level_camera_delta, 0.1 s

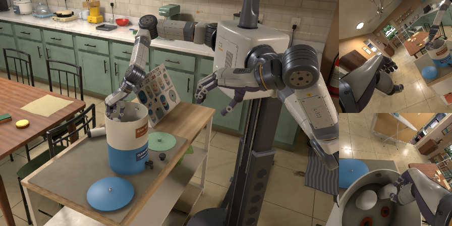R -231 691 1177, 0 100 0, -95 1 -32, 12, tips 13 28 124, 15 66 125, 7 44 68, -10 41 61, -21 40 55. L 123 342 666, -37 91 17, 82 41 -39, 50, tips 15 -14 125, 21 -79 125, 4 -79 125, -13 -80 121, -27 -82 110. Base. Camera 1776, 1 49 87, 100 -3 0

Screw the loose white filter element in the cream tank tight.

R500505499500560501488t503507499i501494498m500501499r500500499l500501499 L498500499500500500499t500500500i500500500m500500500r500500500l500500500 B500500500
